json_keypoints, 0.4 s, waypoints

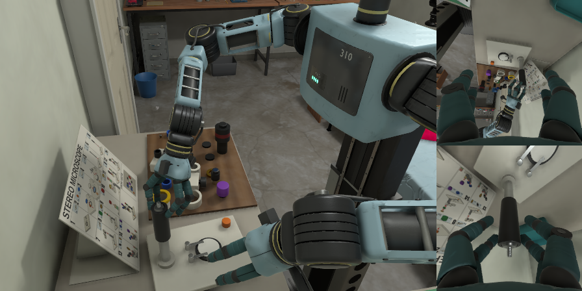R 540 -1 217, 38 33 -87, -64 77 1, 48, tips 18 -32 131, 19 32 131, -19 25 131, -19 -25 131. L 444 275 347, 6 -54 -84, 99 12 0, 112, tips 19 66 131, 19 -66 131, -19 -66 131, -19 66 131. Base. Camera 623 567 811, -29 -75 -59, -93 36 1
{"right": {"points": [495.0, -40.0, 320.7, 562.2, -27.1, 216.4, 518.2, 25.3, 216.9], "thumb": [18.3, -32.4, 131.2], "index": [18.6, 32.3, 131.0], "middle": [-18.6, 25.1, 131.4], "ring": [-18.6, -25.2, 131.2]}, "left": {"points": [436.5, 340.1, 447.1, 509.1, 282.5, 346.3, 378.3, 267.4, 346.8], "thumb": [18.6, 66.1, 131.0], "index": [18.6, -66.1, 131.1], "middle": [-18.6, -66.1, 131.1], "ring": [-18.6, 66.1, 131.0]}, "base": [0.0, 0.0, 0.000]}

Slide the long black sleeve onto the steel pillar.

{"right": {"points": [493.7, -40.9, 246.1, 561.6, -28.2, 142.1, 517.3, 24.4, 142.4], "thumb": [18.3, -32.1, 131.2], "index": [18.6, 32.1, 131.1], "middle": [-18.6, 6.6, 126.0], "ring": [-18.6, -6.8, 125.9]}, "left": {"points": [436.4, 339.6, 447.5, 509.0, 282.0, 346.8, 378.2, 266.9, 347.2]}, "base": [-0.2, -0.2, 0.000]}
